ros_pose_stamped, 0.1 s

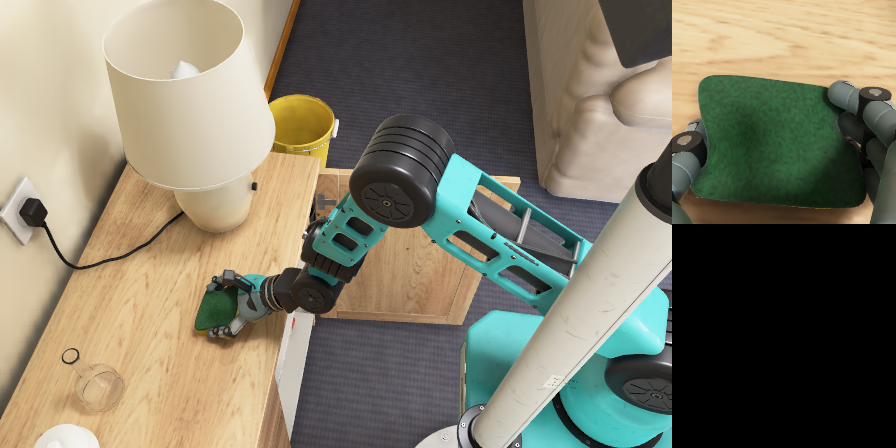R 121 628 827, 0 82 -57, 99 10 14, 69, tips 0 -47 121, 19 31 123, 0 37 123, -19 37 123. Camera -314 356 1716, 59 8 -81, 14 -99 0
pose: {position: {x: 0.1212, y: 0.6279, z: 0.8266}, orientation: {x: -0.571, y: -0.677, z: -0.354, w: 0.300}}
gripper: {position: 0.0692}
thumb: {thumb_x: 0.0000, thumb_y: -0.0468, thumb_z: 0.1211}
index: {index_x: 0.0193, index_y: 0.0307, index_z: 0.1228}
middle: {middle_x: 0.0000, middle_y: 0.0372, middle_z: 0.1235}
ring: {ring_x: -0.0193, ring_y: 0.0369, ring_z: 0.1233}

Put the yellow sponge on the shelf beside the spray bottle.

pose: {position: {x: 0.1241, y: 0.6233, z: 0.8356}, orientation: {x: -0.570, y: -0.678, z: -0.355, w: 0.300}}
gripper: {position: 0.0541}
thumb: {thumb_x: 0.0000, thumb_y: -0.0412, thumb_z: 0.1222}
index: {index_x: 0.0193, index_y: 0.0310, index_z: 0.1229}
middle: {middle_x: 0.0000, middle_y: 0.0320, middle_z: 0.1229}
ring: {ring_x: -0.0193, ring_y: 0.0327, ring_z: 0.1232}
